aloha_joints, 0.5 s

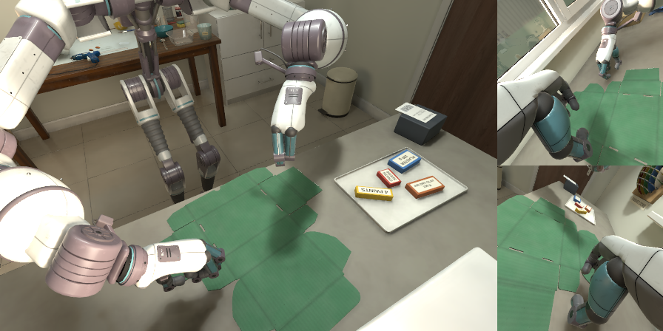R joints 80 47 -59 76 103 -62 -60, 806 -262 835, 4 11 -99, 30 95 11, 29, tips 24 22 137, 25 89 135, 8 55 93. L joints 87 38 -59 106 63 -67 14, 749 23 995, 4 -6 -100, -70 71 -8, 25, tips 24 -24 135, 25 -85 136, 8 -54 93. Torso joints 455. Base. Camera 1101 -299 1420, -61 39 -69, 58 82 -5
[1.524, 0.660, -1.026, 1.845, 1.094, -1.169, 0.241, 0.21, 0.024, -0.024, 0.135, 0.025, -0.085, 0.136, 0.008, -0.054, 0.093, 1.402, 0.822, -1.022, 1.325, 1.795, -1.075, -1.047, 0.24, 0.024, 0.022, 0.137, 0.025, 0.089, 0.135, 0.008, 0.055, 0.093, 0.455, 0.000, 0.000, 0.000]

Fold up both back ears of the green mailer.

[1.458, 0.679, -0.989, 1.572, 1.488, -1.072, -0.499, 0.07, 0.024, -0.038, 0.133, 0.027, -0.076, 0.136, 0.008, -0.054, 0.093, 1.402, 0.821, -1.022, 1.324, 1.795, -1.076, -1.047, 0.09, 0.024, 0.036, 0.133, 0.026, 0.076, 0.135, 0.008, 0.054, 0.093, 0.455, 0.000, 0.000, 0.000]
